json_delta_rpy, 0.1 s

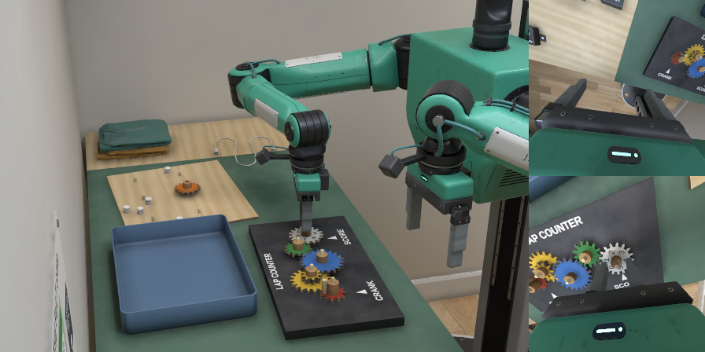R 446 -21 870, 1 0 -100, -29 -96 0, 33. L 420 426 1058, 0 0 -100, 0 -100 0, 110. Base. Camera 982 1292 1630, -29 -86 -42, -95 33 -1

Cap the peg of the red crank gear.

{"right": {"position": {"x": 10.5, "y": -8.8, "z": 9.6}, "rotation": {"roll": 0.0, "pitch": 0.0, "yaw": 0.5}}}
